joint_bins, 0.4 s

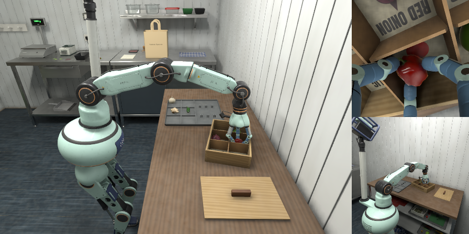R joints 9 61 42 -5 68 -27, 688 -130 49, 5 -10 -99, 94 34 1, 35, tips 0 -25 146, 22 13 146, -22 13 146. Torso joints 302. Base. Camera 405 -1005 673, -1 87 -49, 100 1 -1

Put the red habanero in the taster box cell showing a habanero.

128 127 128 128 129 128 36 128 124 130 133 131 130 123 131 130 128 128 128 128
